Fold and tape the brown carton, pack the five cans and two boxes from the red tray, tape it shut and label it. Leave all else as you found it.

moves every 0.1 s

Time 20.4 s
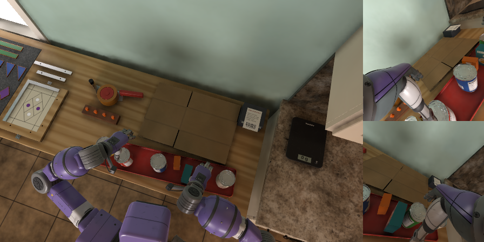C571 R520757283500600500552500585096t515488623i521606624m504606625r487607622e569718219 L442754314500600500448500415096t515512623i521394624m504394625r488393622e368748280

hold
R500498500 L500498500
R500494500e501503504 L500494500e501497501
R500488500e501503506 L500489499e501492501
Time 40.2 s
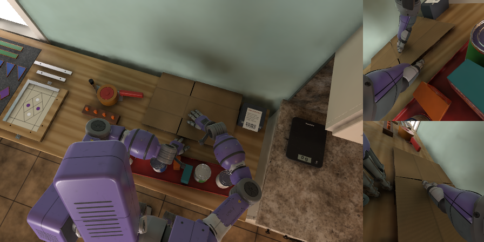C571 R529801349506600494450508586030t556604575i527643596m504653602r482645597e562732264 L496798313487596475458472414019t556396574i524373613m504350606r484370610e419731323

L502505508504500498500
L502505509504500498500m500495494
R499504500m501497503 L502504508m500494493
hold
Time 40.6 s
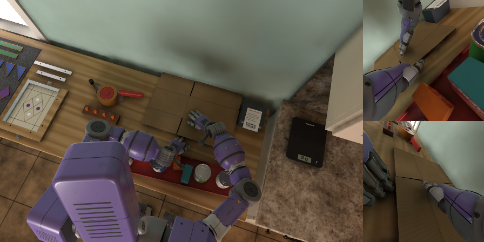C571 R529801349506600494450508586030t556604575i527643596m503654602r482645597e562732264 L496798314490598481457479412017t556396574i524373613m504355612r484370610e418732323

hold
Rm502497504
L500503505
L499502500496500502500
L497500495494500503500
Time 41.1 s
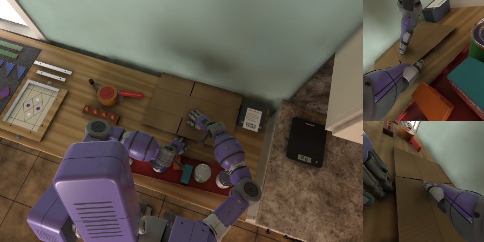C571 R529801349506600494450508586030t556604575i527643596m504654602r482645597e562732264 L496799314489597480457477413018t556396574i524373613m505352609r484370610e418732323

Rm502497503 L497497493493500503500
L497494494494500502500m500496495
L498495496
Rm501497503
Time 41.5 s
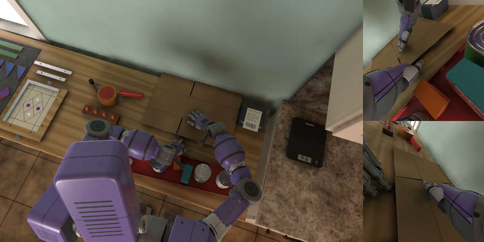C571 R529801349506600495450508586030t556604575i527643596m505654602r482645597e562732264 L495797311487596474458471414020t556396574i524373613m504350606r484370610e418731323

Lm500497496
Rm501497504
hold
L501499503
L502498506501500500500
Rm501497503 L503499509502500499500
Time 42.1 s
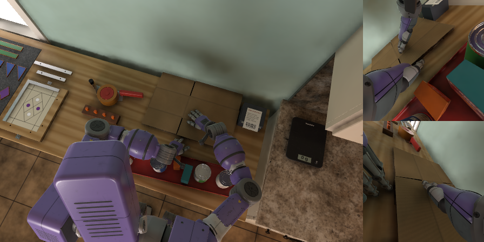C571 R529801349506600495450508586030t556604575i527643596m505654602r482645597e562732264 L495796312487596474458471414019t556396574i524373613m504350606r484370610e418731323

L503502510503500499500
L503503511504500498500
L503502510504500498500
L502501508
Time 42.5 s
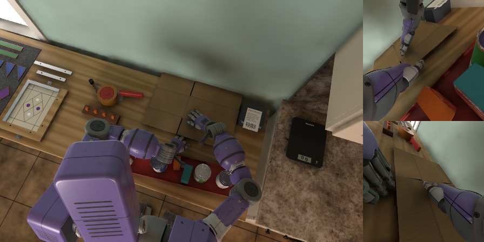C571 R529801349506600494450508586030t556604575i527643596m504654602r482645597e562732264 L497797316489597479457476413018t556396574i524373613m505353610r484370610e418731323

hold
hold
hold
Rm501496504 L501497505504500498500e500496502
